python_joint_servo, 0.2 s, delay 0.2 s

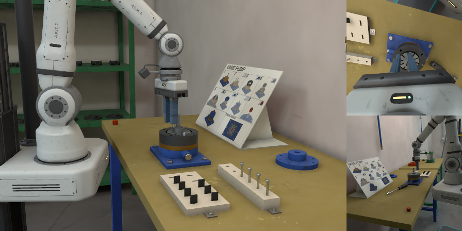R joints -5 -1 135 0 46 -28, 383 26 132, 0 0 -100, -54 84 0, 20. Torso joints 435. Base. Camera 352 -1056 368, 3 98 -20, 100 -3 0
arm.servo_j([-0.081, -0.016, 2.359, -0.004, 0.795, -0.481])
arm.gripper.move(0.020)
torso.move(0.435)
base.move(0.000, 0.000, 0.000)

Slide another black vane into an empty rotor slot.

arm.servo_j([0.173, 0.019, 2.352, -0.004, 0.773, -0.629])
